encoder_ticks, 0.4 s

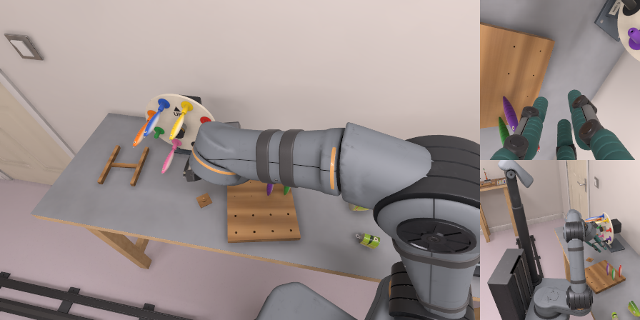R joints 9 -107 22 89 -58 76 88, 313 408 172, 51 21 -83, -12 98 17, 29. Torso joints 722. Base. Camera 2 210 669, 51 33 -79, 55 -84 0
2146,829,2304,3066,1387,2908,3053,29,722,0,0,2048

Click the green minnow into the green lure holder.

2175,1075,2258,3015,1675,3003,2594,29,722,0,0,2048
